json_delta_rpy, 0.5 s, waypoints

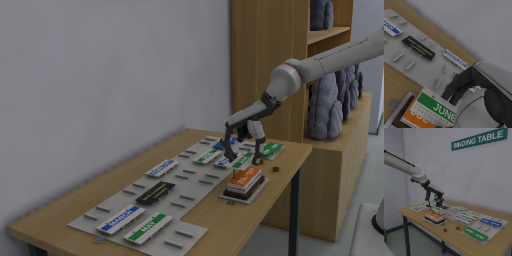R 522 25 105, -1 1 -100, 100 -3 -1, 54, tips 21 28 177, 33 103 178, 9 103 177, -14 60 80, -31 59 72. Base. Camera 137 1026 542, 47 -83 -30, -88 -48 -5

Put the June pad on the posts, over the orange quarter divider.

{"arm": {"position": {"x": -0.5, "y": 0.0, "z": -11.4}, "rotation": {"roll": -0.3, "pitch": -0.9, "yaw": -0.3}, "grip": 0.29, "thumb": {"thumb_x": 0.9, "thumb_y": 7.8, "thumb_z": -0.9}, "index": {"index_x": 0.1, "index_y": -4.3, "index_z": -0.5}, "middle": {"middle_x": -0.1, "middle_y": -2.7, "middle_z": -0.8}, "ring": {"ring_x": -0.2, "ring_y": 0.3, "ring_z": -0.2}, "little": {"little_x": 0.5, "little_y": 0.0, "little_z": -0.2}}, "base": {"forward": 0.0, "left": 0.1, "turn_left": 0.0}}
